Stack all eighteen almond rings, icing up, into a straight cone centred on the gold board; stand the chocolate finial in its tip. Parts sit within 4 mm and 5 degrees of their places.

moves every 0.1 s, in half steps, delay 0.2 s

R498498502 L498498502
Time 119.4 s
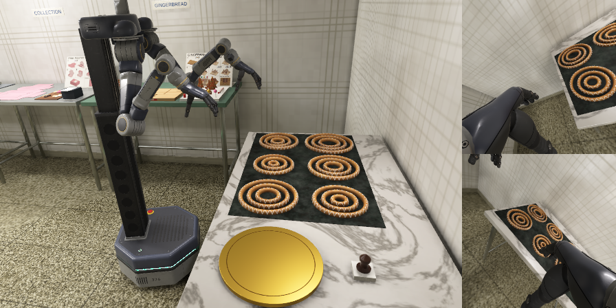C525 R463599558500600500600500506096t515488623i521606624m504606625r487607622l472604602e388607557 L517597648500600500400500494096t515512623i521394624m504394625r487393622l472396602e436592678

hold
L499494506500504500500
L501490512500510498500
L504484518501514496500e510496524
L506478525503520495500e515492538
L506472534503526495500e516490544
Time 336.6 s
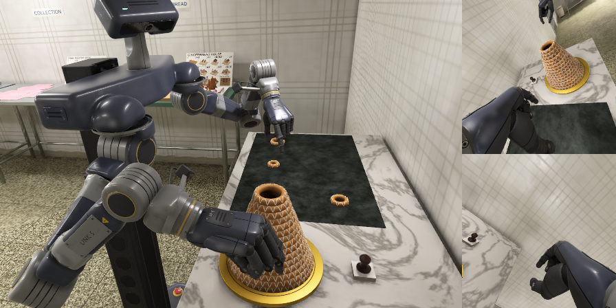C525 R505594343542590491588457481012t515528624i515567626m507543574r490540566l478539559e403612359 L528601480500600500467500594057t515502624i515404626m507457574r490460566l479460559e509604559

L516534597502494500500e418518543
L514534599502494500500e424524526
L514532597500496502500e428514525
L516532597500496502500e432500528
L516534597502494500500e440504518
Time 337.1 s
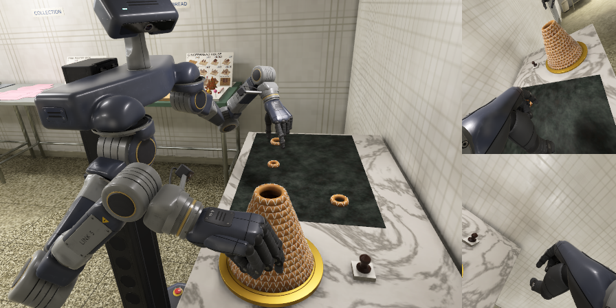C525 R505594343542590490588457481012t515528624i515567626m507543574r490540566l478539559e403612359 L532611507501600500463501593057t515502624i515404626m507457574r490460566l479460559e485612571

L516532597e452510507
L516532597502496500500e462508505
L514532597502494500500e468504505
L514534597500494500500e476500503
L516532599500496500500e483496506
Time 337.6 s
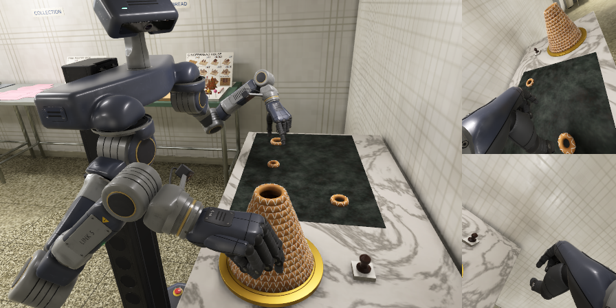C525 R505594343542590490588457481012t515528624i515567626m507543574r490540566l478539559e403612359 L537620533500600500459500591057t515502624i515404626m507457574r490460566l479460559e470614575

L516532597502496500500e492492508
L514532597502496500500e496488509
L514532597502496500500e500484510
L514534595502496500500e507480511
L515534595502496500500e513476513
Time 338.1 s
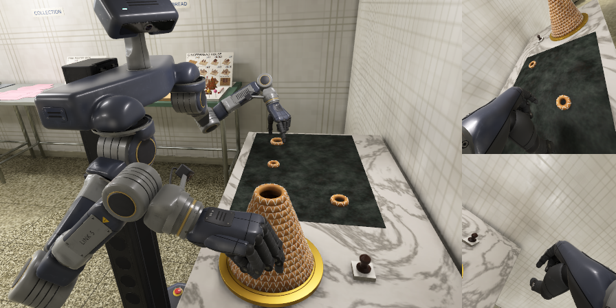C525 R505594343542590490588457481012t515528624i515567626m507543574r490540566l478539559e404612358 L542630560500600499455501589057t515502624i515404626m507457574r490460566l479460559e466613577

L515534595
L515534593502498500500
L514534587502496498500
L510530572
L506524552
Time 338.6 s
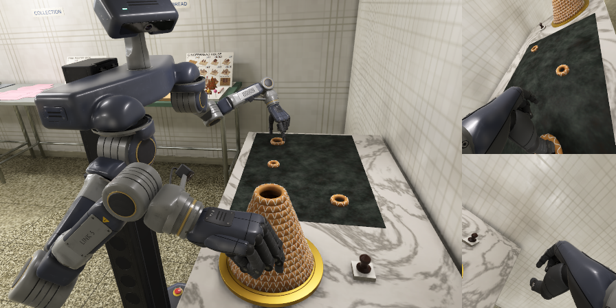C525 R505594343542590490588457481012t515528624i515567626m507543574r490540566l478539559e404612359 L546639587500600500452500588057t515502624i515404626m507457574r490460566l479460559e471606580

L505514530
L503506514
hold
L498498500
hold
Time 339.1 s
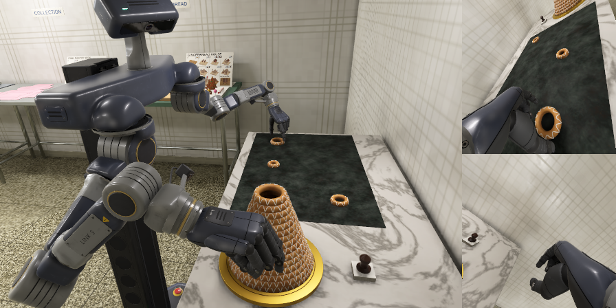C525 R505594343542590490588457481012t515528624i515567626m507543574r490540566l478539559e403612359 L548645600500600500451500587057t515502624i515404626m507457574r490460566l479460559e478601581

hold
hold
hold
L497498497
hold
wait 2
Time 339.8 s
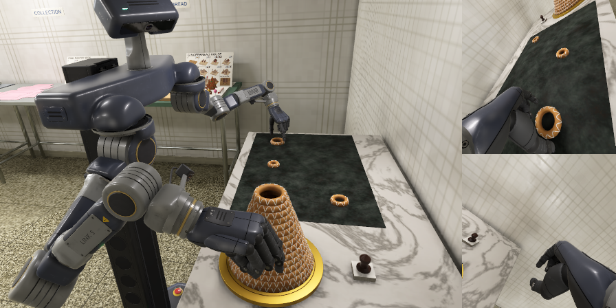C525 R505594343542590490588457481012t515528624i515567626m507543574r490540566l478539559e403612359 L548645599501600500451500587057t515502624i515404626m507457574r490460566l479460559e477601581

L500512498t500493501i500504500
L499526496
L498526498t500494500i500504500
L498518500t500497500i500504500
L498510498t500497500
L498502498t500496500i500504500
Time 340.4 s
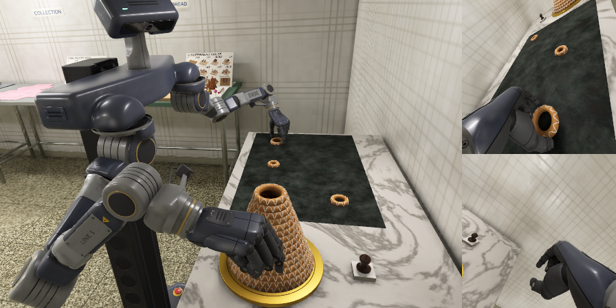C525 R505594343542590490588457481012t515528624i515567626m507543574r490540566l478539559e403612359 L548650599501600500451500587048t515496625i515408626m507457574r490460566l479460559e478603580

Li500503500
Lt500497500i500504500
Lt500499500i500502500
Lt500497500i500503500m500500498r500499498l500500498
Lt500496500i500504500m500500497r500500497
Lm500500497r500500497l500500497
Lm500500497r500500497
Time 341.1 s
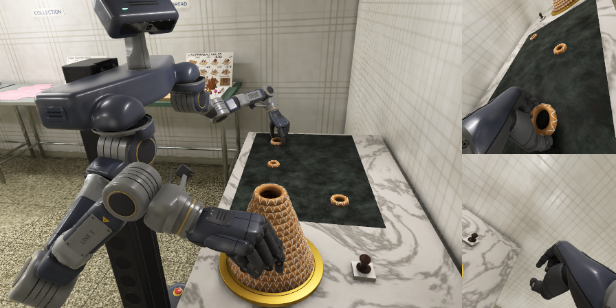C525 R505594343542590490588457481012t515528624i515567626m507543574r490540566l478539559e403612359 L548651599501600500451500587043t515493625i515413626m507457573r490460566l479460559e478604580

Li501504500l500500498
Lr500499498
hold
hold
L498490500
L499480496e495490507
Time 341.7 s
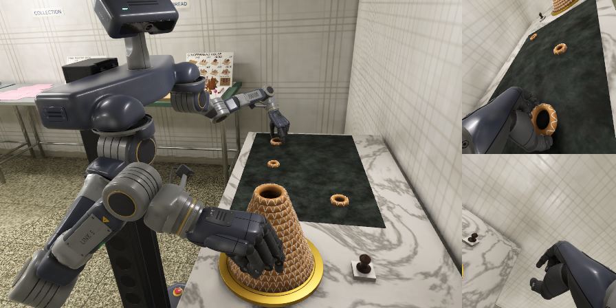C525 R505594343542590490588457481012t515528624i515567626m507543574r490540566l478539559e403612359 L548651599501600500451500587043t515493625i515414625m507457569r490459561l479460555e478604580

L499472476
L498472453
L499480424498502500500
L499488404498504500500
L498494394500506500500e477538481
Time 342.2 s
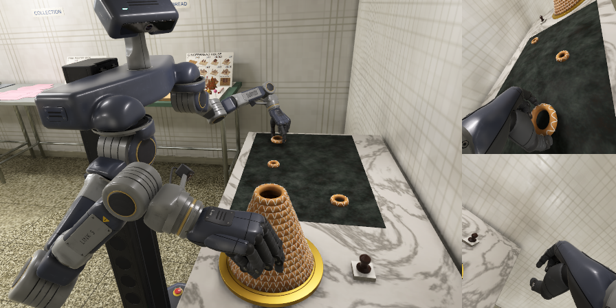C525 R505594343542590490588457481012t515528624i515567626m507543574r490540566l478539559e403612358 L549646592501600500451500587043t515493625i515414625m507457569r490459561l479460555e474604580

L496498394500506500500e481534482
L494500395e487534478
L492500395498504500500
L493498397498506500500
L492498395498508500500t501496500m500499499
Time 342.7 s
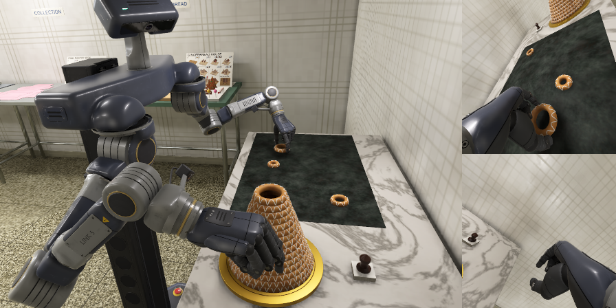C525 R505594343542590490588457481012t515528624i515567626m507543574r490540566l478539559e403612359 L548645563500600501455500589043t515493625i515414625m507457569r490459561l479460555e469615575

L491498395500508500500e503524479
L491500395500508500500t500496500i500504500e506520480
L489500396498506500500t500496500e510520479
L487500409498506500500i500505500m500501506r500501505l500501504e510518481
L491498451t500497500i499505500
